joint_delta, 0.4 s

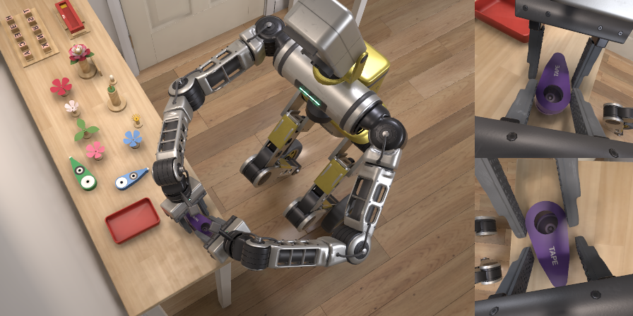R joints 80 9 -62 61 -95 92 -47, 540 19 36, -4 38 -92, 99 11 0, 56. L joints 57 27 -36 82 -90 82 -45, 536 60 57, 9 -78 -62, -99 -11 0, 44. Torso joints 242. Base. Camera 756 411 1272, -31 -33 -89, -75 67 1

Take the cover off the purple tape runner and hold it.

R469533562522557465477500 L500556530499518509501490 B500500500
